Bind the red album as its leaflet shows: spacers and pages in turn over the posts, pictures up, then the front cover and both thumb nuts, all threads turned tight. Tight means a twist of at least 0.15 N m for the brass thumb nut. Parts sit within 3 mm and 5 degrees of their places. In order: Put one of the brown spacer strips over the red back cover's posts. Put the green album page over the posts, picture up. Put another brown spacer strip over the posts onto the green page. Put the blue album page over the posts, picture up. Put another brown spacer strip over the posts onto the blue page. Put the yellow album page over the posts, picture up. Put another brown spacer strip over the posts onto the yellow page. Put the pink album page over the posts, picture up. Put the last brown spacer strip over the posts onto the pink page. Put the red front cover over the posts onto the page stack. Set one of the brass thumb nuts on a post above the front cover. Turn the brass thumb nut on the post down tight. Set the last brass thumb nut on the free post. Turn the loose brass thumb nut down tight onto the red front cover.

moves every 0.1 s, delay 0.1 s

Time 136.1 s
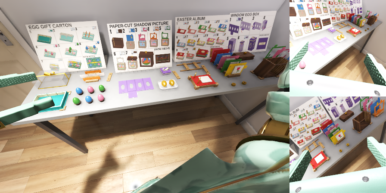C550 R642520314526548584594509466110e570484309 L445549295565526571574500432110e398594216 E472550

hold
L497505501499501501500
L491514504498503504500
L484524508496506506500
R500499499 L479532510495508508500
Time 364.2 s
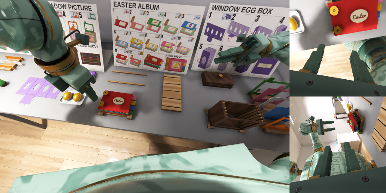C560 R572573329402512483510598515024e634558268 L459580295500600500584500446050e390521274 E493560

done
